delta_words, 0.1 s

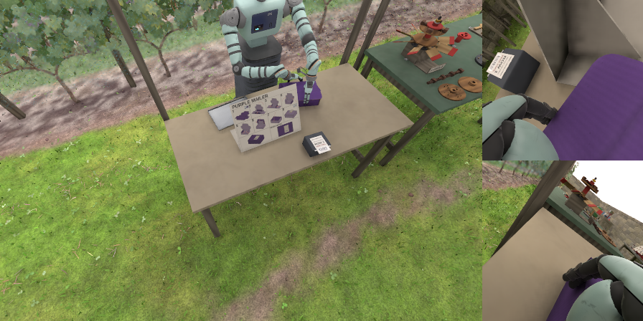R 342 1126 1339, 19 97 17, 97 -21 15, 81, tips 13 -11 103, 17 89 104, 4 90 105. L 379 1060 1143, 2 96 29, 5 -29 96, 81, tips 13 10 103, 18 -90 104, 4 -89 106. Base. Camera 1964, -3 85 53, 100 3 0

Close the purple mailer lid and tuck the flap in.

R right 0t500501500i500500500m500500500 L left 1 up 4 away 10 tipaway 5t500500500i500500500m500501500 B500500500
